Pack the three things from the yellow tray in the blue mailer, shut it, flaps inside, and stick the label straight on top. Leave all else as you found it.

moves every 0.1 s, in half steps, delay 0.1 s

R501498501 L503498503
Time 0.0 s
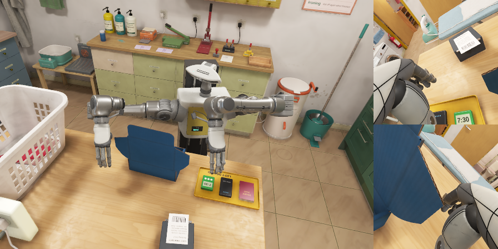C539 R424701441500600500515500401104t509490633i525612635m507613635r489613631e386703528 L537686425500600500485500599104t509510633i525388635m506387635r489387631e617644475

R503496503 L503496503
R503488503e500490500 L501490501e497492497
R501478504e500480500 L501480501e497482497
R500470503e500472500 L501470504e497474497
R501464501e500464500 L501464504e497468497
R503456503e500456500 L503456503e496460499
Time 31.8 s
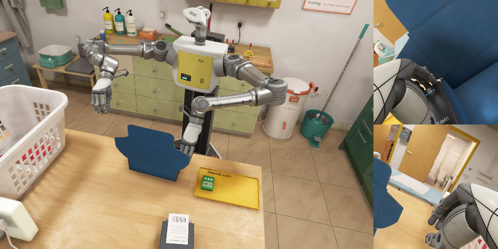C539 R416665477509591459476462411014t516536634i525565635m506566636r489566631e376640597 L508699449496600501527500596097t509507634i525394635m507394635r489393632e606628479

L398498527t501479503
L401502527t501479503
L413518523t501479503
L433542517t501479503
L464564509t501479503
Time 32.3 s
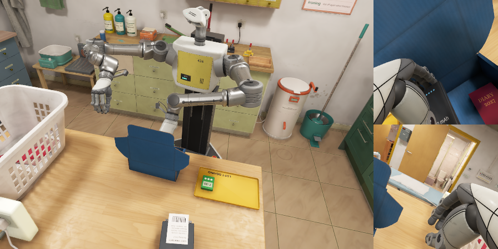C539 R416665477509591459476462411014t516536634i525565635m506566636r489566631e376640597 L482702455496600501527500596097t509507634i525394635m506394635r489393632e579630475

L490574501t501479503
L504570499t501479503
L506562500t501479503
L503546500t501479503i500512501
L501534501499500501500t501485503i500509502m500506501r500501500
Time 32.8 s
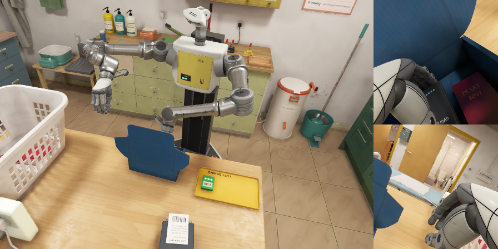C539 R416665477509591459476462411014t516536634i525565635m506566636r489566631e376640597 L479720455496600501527500596097t509507634i525394635m506394635r489393632e571641474

L504518501t500495501i500503500m500502500
Lt500501500i500499500m500499500r500499500
hold
Li500499500m500499500r500498500
Lt500499500i500499500m500499500
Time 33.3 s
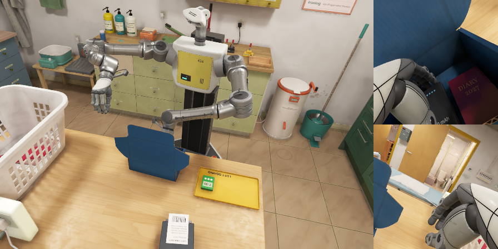C539 R416665477509591459476462411014t516536634i525565635m506566636r489566631e376640597 L479724455495600501527501596101t509510633i525393635m506392635r489392632e571644474

Lt500502499i500497500m500497500r500497500
Lt500504498i500496500m500496500r500496500
hold
Lt500501500i499497500m500497500
Lt500501500
Lt500501500i500499500
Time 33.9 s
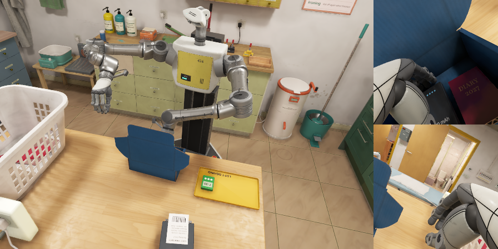C539 R416665477509591459476462411014t516536634i525565635m506566636r489566631e376640597 L479724455495600500527501596104t509511632i525388635m507388635r489387632e571644474

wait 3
Lt500502499
hold
L506498500
hold
hold
Lt500501500i500501500r500499500
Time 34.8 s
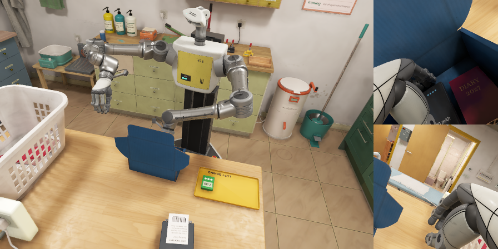C539 R416665477509591459476462411014t516536634i525565635m506566636r489566631e376640597 L479724455495600500527501596104t509512632i525386634m507387635r489387632e571644474

Lt500499500i500502501m500501500
L501482501t500494501i500504501m500502500
L501452501t500490502i499506502m500504500
L503428503t500500501i500499500m500499500
L503422503
L514422500t501497500i500501499m500504500r500504500
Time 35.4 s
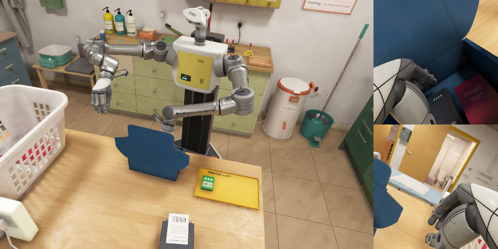C539 R416665477509591459476462411014t516536634i525565635m506566636r489566631e376640597 L479715455495600500527501596099t509505634i525391636m507389635r489386632e572639474

L533424499t501494500i500503500m500505500r500505500
L560440492m500505500
L584470483m500504500r500504500
L601494478t500499500r500504500
L606502475i500495498
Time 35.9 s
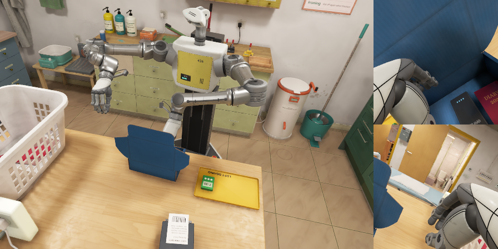C539 R416665477509591459476462411014t516536634i525565635m506566636r489566631e376640597 L490699453495600500527501596091t510503633i524397637m507394635r489392632e586629475

L604500475t500495501i500494498
L602500476t500500501i500492498
L602500473t500501500i501496498
L602504471
L593516460501498501500i500502499
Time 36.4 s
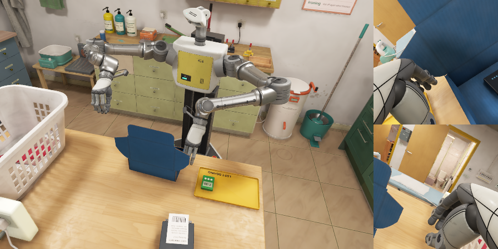C539 R416665477509591459476462411014t516536634i525565635m506566636r489566631e376640597 L518700446495600500527501596092t510501634i524392636m506396635r489395632e612628481

L576530443501494501500i500499500
L558544430500492500500i500503500
L542552423500492500500
L528542440500492500500
L512520472
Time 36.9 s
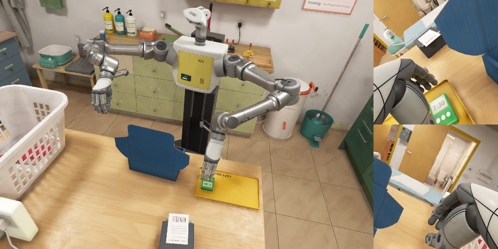C539 R416665477509591459476462411014t516536634i525565635m506566636r489566631e376640597 L537709430494600501523500597090t510502634i525396636m506396635r489395632e624633485

hold
hold
hold
hold
hold
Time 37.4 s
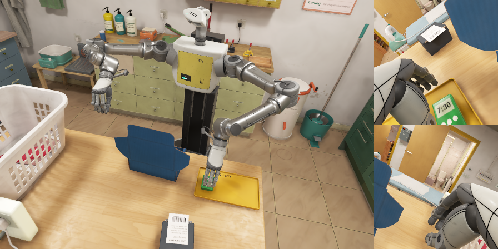C539 R416665477509591459476462411014t516536634i525565635m506566636r489566631e376640597 L538712426494600501521500598090t510502634i525396635m506396635r489395632e623634485

L499500501
hold
hold
hold
L501518501t500499500m500501500r500501500
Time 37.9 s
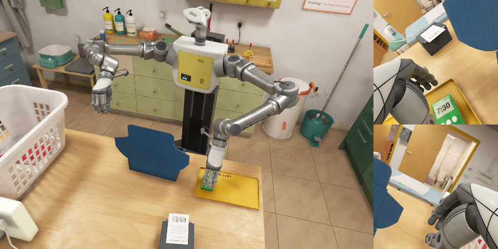C539 R416665477509591459476462411014t516536634i525565635m506566636r489566631e376640597 L538712426494600501521500598090t510502634i525396635m506396635r489395632e623634485

L501538501499500499500
L501542501
L500534503
L500528503
L501526504
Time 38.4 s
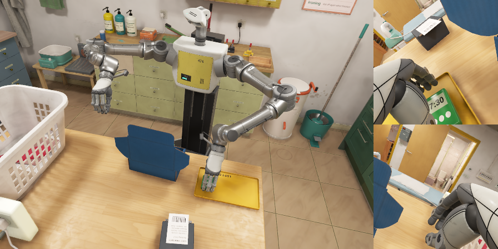C539 R416665477509591459476462411014t516536634i525565635m506566636r489566631e376640597 L538721426495600500521501598089t510501634i525396635m506396635r489396632e621638484

L501514501
L501504501
hold
L500498503t500498500i500502500m500502500r500501500
Lt501495500i500505500m500505500r500505500
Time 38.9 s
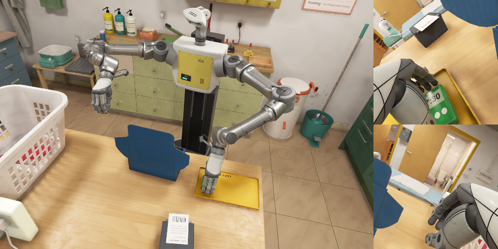C539 R416665477509591459476462411014t516536634i525565635m506566636r489566631e376640597 L538724426495600500521501598089t510501634i525396635m506396635r489396632e621640483

Lt501492500i500508500m500509500r500508500
Lt502490500i500510500m500510500r500510500
Lt502490500i500510500m500511500r500510500
Lt500497500i500501500m500501500r500505500
Lt500489500i500502500r500501500
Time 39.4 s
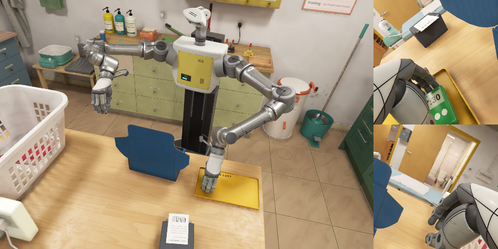C539 R416665477509591459476462411014t516536634i525565635m506566636r489566631e376640597 L538724426495600500521501598072t511495634i525407635m506407635r489407632e621640483

Lt501481499i499505500m500501499r500501500
L501496501t501481499i499507500m500503499
L501484501t501481499i499511500m500507499r500502500
L500468503t501482499m500508500e497478500
L500450508t501482499e503472503
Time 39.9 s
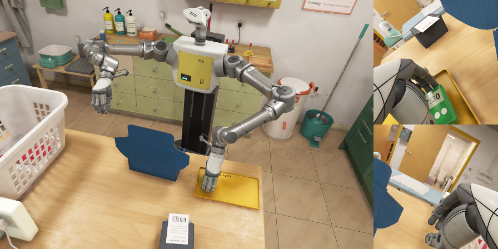C539 R416665477509591459476462411014t516536634i525565635m506566636r489566631e376640597 L538722426495600500521501598071t512492634i525405635m506405635r489405632e621640483

L500440511t501481499e504472504
L501458510t501481499
L501484504t500481499
Lt500481499
Lt500481499
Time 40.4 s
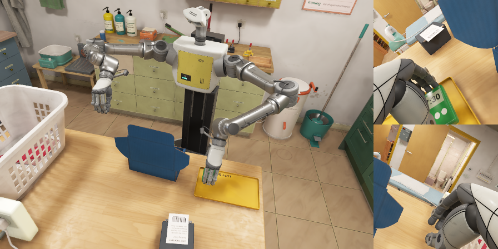C539 R416665477509591459476462411014t516536634i525565635m506566636r489566631e376640597 L538713428495600500521501598071t512492634i525406635m506405635r489405632e622634485

Lt500481499i500510500
Lt500481499
L501496504t500481499
Lt500481499
Lt500481499
Lt500481499
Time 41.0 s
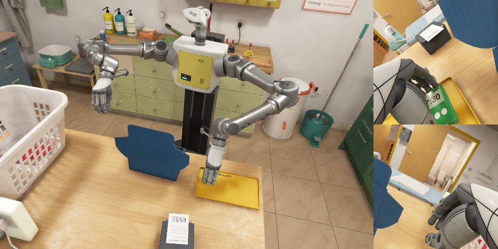C539 R416665477509591459476462411014t516536634i525565635m506566636r489566631e376640597 L538713428495600500521501598071t512492634i525406635m507405635r489405632e623634485

Lt500481499
Lt500481499
L500482520500502500500t500481499
L496454548500506500500t500481499
L483436566500508500500t500481499
L466436572500508500500t500481499
L444452560501506501500t500481499
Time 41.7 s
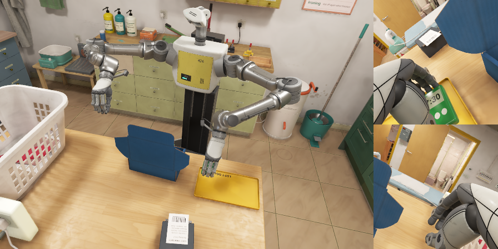C539 R416665477509591459476462411014t516536634i525565635m506566636r489566631e376640597 L536705436495600500524501597071t512492634i525406635m507405635r489405632e625629487

L419476543503504500500t500481499
L405494531t500481499
L401498527t500481499
L402498525t500481499
L402498525t500481499e401504473
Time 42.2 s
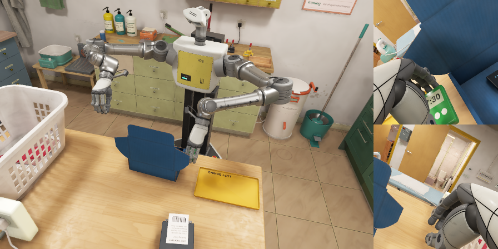C539 R416665477509591459476462411014t516536634i525565635m506566636r489566631e376640596 L515699447495600502527500596071t512492634i525406635m507405635r489405632e610628480

L416512523t500481499
L438538516t500481499
L463562508t500481499
L487574501t500481499
L500570500t500481499
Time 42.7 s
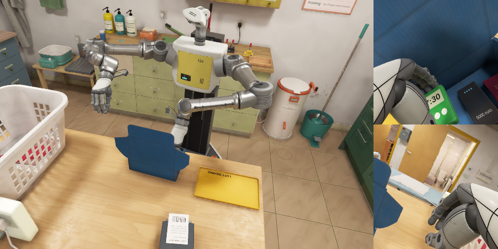C539 R416665477509591459476462411014t516536634i525565635m506566636r489566631e376640597 L495707451495600502527500596071t512492634i525406635m507405635r489405632e589633475

L504560501t500481499
L504548501t500481499
L503536503t500481499
L503524503t500490500i500505500m500503500r500501500
Lt500499500i500501500m500501500r500500501
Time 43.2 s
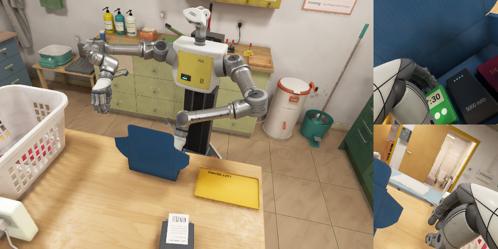C539 R416665477509591459476462411014t516536634i525565635m506566636r489566631e376640597 L494722451495600501527500596071t512492634i525406635m507405635r489405632e587642474

L503500500t500501500i500499500m500499500r500499500
Li500499500r500499500
Lt500501500i500499500m500499500r500498499
Li500499500m500498500r500498500
Lt499504500i500495500m500495500r500495500
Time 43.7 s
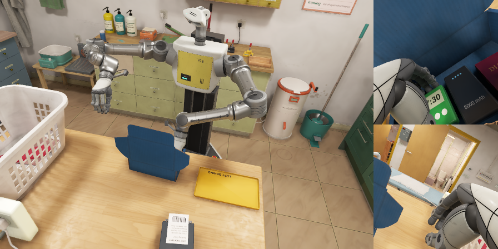C539 R416665477509591459476462411014t516536634i525565635m506566636r489566631e376640597 L494724451495600501527500596075t511495634i525404635m507404635r489403632e587643474

Lt499504500
hold
Lt500501500
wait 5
L503498500
hold
hold
hold
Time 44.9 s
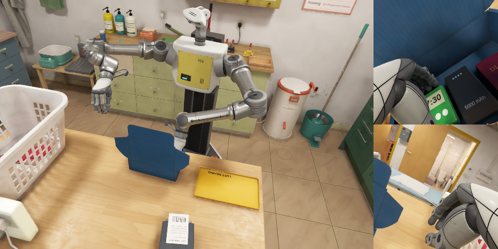C539 R416665477509591459476462411014t516536634i525565635m506566636r489566631e376640597 L494724451495600501527500596083t511499634i525399635m507399635r489399632e587643474

L503484503
L500468503t500498500i499502500m500502500r500501500
L481458510t501495500i500505500m500505500r500504500
L460458519504500499500t501491500i500508500m500508500r500508500
L437472530509500497500t502490500i500510500m500510500r500510500
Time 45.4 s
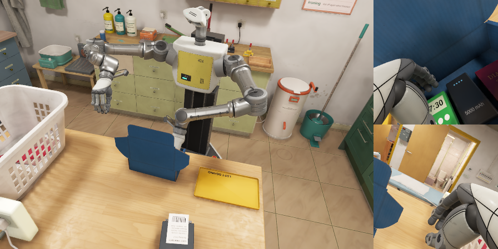C539 R416665477509591459476462411014t516536634i525565635m506566636r489566631e376640597 L492717452495600502527500596077t511496634i525403635m507402635r489401632e586640474

L423488536511500497500t502489500i500511500m500511500r500511500
L419498540513500496500t500498500i500501500m500501500r500506500
L420498538513502496500t500493500i500504500m500502500r500506500
L423500538514502497500t500500501m500503500r500501500
L429506536513500499500t501496500i500505500m500505500r500503500
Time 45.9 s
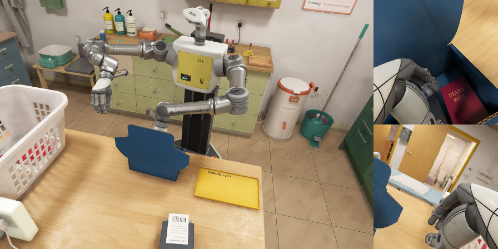C539 R416665477509591459476462411014t516536634i525565635m506566636r489566631e376640597 L471715462499599513527488595057t513485634i525413635m507411636r489414632e566640475

L456516523507500499500t500497500i500502500m500501500
L483524511t501489498i500506499m500503499
L499522504t501484498i499509499m500505499
L503516500t499504500i500497500m500499500r500498500
L503506497t498512501i500492501m500495501r500496500
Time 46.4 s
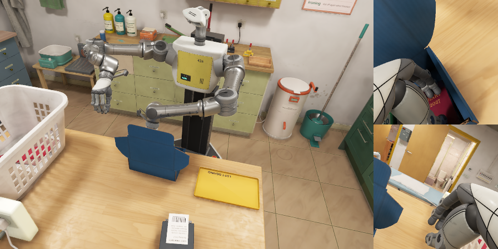C539 R416665477509591459476462411014t516536634i525565635m506566636r489566631e376640596 L462720467500598518527483595036t515472633i524422635m507418635r489416632e555644477

L501500496t499508501i500497501m500499501r500502500
L500500492t499504500i500496500m500497501r500500499
L500502489m500497501
L502500490t499505500i501491500m500491501r500495500
L502498493t499508500i501487500m500486501r500492500
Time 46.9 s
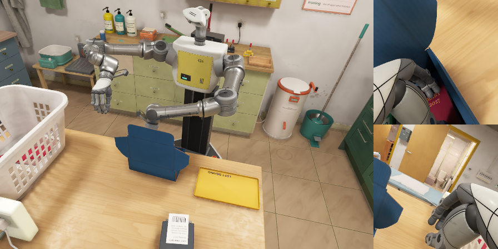C539 R416665477509591459476462411014t516536634i525565635m506566636r489566631e376640597 L461720464500598518527483595051t513484634i524416635m507417635r489414631e554645477

Lt498510500i501484500m500482501r500490500
Lt499507500i500487499m500484500r500493500
Lm500487500
Li499502500m500490500
Li500506501
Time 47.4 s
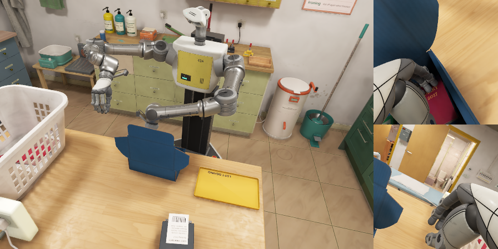C539 R416665478509591459476462411014t516536634i525565635m506566636r489566631e376640596 L461720464500598517527483595078t511494634i525397635m506402634r489404631e554645477

Li500506501m500494501
Lm500496501
Lm500497501
L504502501m500498502
L504482501m500499502
L504458501t500499500m500499501r500501500
